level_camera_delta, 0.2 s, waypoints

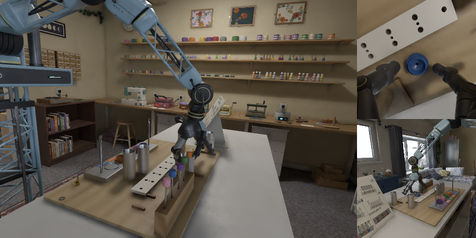R 51 318 737, -11 99 13, 77 0 64, 59, tips 0 -43 176, 30 124 157, 0 40 178, -30 125 157. Base. Camera 369, 1 21 98, 100 -5 0

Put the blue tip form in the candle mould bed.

R500515500500500500487t500508500i500500500m500492500r500500500 B500500500
